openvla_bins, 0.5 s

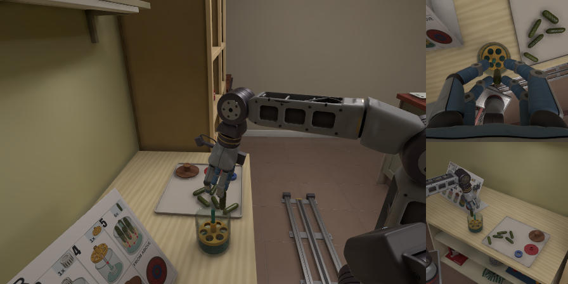R 12 128 705, -18 85 50, 38 -40 83, 23, tips 18 -20 147, 18 19 147, -18 15 149, -18 -15 149. Base. Camera 626, -3 -91 -42

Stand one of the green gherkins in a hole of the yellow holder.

115 122 136 129 165 146 47 128 128 128 128 128 128 128 128 128 128 128 128 128 128 128
